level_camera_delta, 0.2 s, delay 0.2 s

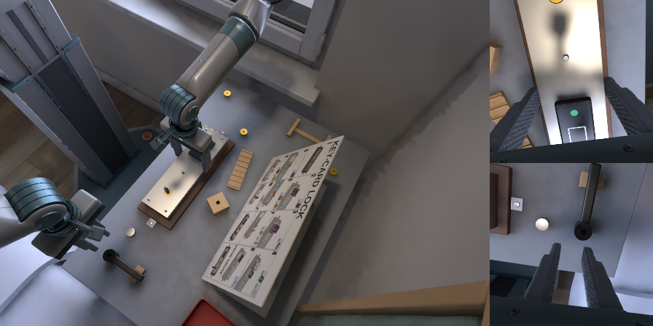R -318 742 163, 0 100 0, -51 0 -86, 30. L -116 792 411, 0 100 0, -85 0 52, 90. Base. Camera 852, 5 89 45, 100 -5 0

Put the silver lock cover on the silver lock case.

L500501500500500500515 B500500500
